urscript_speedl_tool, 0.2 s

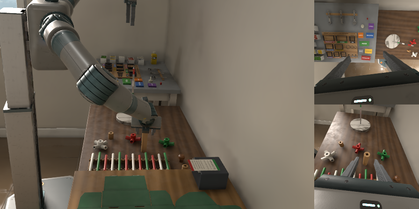R -5 665 1268, -1 71 71, 100 0 1, 60. L -162 253 2034, 0 100 0, 30 0 -95, 128. Base. Camera 803, 3 38 93, 100 -8 0

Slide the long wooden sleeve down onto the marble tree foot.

speedl(in_tool([-0.002, -0.001, 0.035, 0.00, 0.00, 0.00]), a=5) # right
rq_move(163) # right
speedl(in_tool([0.000, 0.000, 0.000, 0.00, 0.00, 0.00]), a=5) # left
rq_move(0) # left
set_base([0.000, 0.000, 0.00])
